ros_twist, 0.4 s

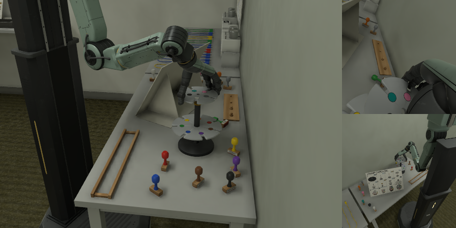R 519 101 217, -1 2 -100, 30 95 1, 115, tips 19 -19 143, 27 133 145, 5 132 146, -16 128 145. Base. Camera 1007 -879 728, -46 75 -47, 86 52 0

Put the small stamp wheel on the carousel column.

twist: {linear: {x: -0.001, y: 0.001, z: -0.022}, angular: {x: 0.00, y: 0.00, z: 0.00}}
gripper: {position: 0.115}
thumb: {thumb_x: 0.000, thumb_y: 0.000, thumb_z: 0.000}
index: {index_x: 0.000, index_y: 0.000, index_z: 0.000}
middle: {middle_x: 0.000, middle_y: 0.000, middle_z: 0.000}
ring: {ring_x: 0.000, ring_y: 0.000, ring_z: 0.000}
cmd_vel: {linear: {x: 0.000, y: 0.000}, angular: {z: 0.000}}
